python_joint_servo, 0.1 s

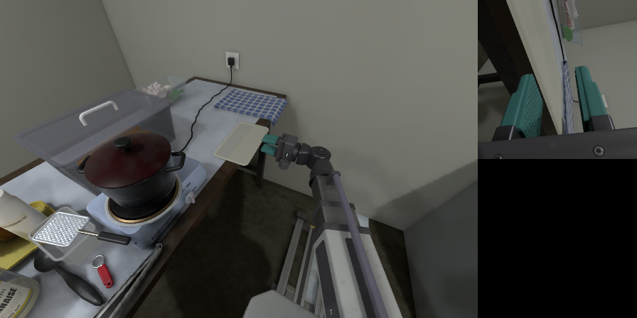R joints -20 43 71 89 -70 1, 529 363 24, -1 100 -2, 1 2 100, 35. Torso joints 337. Base. Head 28 44. Camera 27 209 442, 63 34 -69, 47 -88 0
arm.servo_j([-0.357, 0.043, 0.071, 1.552, -1.228, 0.013])
arm.gripper.move(0.035)
torso.move(0.337)
base.move(0.000, 0.000, 0.000)
head.move(0.490, 0.768)

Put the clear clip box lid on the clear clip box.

arm.servo_j([-0.357, 0.043, 0.071, 1.566, -1.228, 0.008])
torso.move(0.314)
